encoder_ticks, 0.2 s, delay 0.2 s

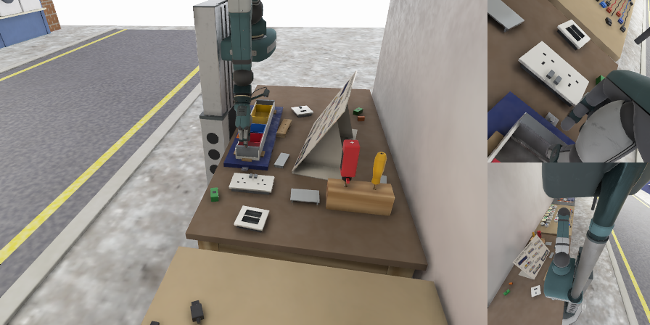R joints 81 53 132 -37 7, 144 -391 93, 6 9 -99, 7 -99 -8, 11, tips 15 28 124, 15 66 125, 6 43 74. Torso joints 865. Base. Camera 432 -1421 688, -24 81 -54, 96 27 -3
2965,2647,3549,1627,2124,11,15,28,124,15,66,125,6,43,74,865,0,0,2048

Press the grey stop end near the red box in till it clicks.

2960,2659,3517,1626,2063,11,16,29,124,16,65,125,6,44,74,865,0,0,2048
